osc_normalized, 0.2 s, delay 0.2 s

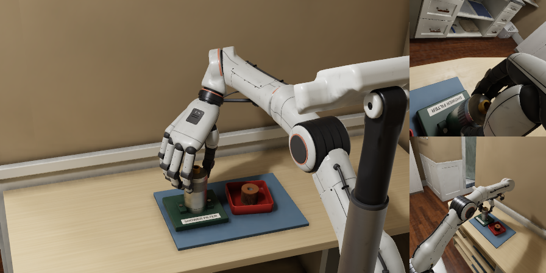R 623 260 120, -1 0 -100, -66 75 1, 52, tips 21 29 177, 30 103 179, 6 102 178, -18 101 173, -39 108 156. Base. Camera -756 547 1095, 84 -19 -52, -20 -98 3

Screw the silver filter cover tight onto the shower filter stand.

[-0.002, 0.001, -0.004, -0.008, -0.006, -0.429, 0.50, 0.014, 0.154, -0.041, -0.004, -0.079, -0.018, 0.000, -0.041, -0.015, 0.000, 0.000, 0.000, 0.000, -0.015, 0.000, 0.000, 0.000, 0.000]
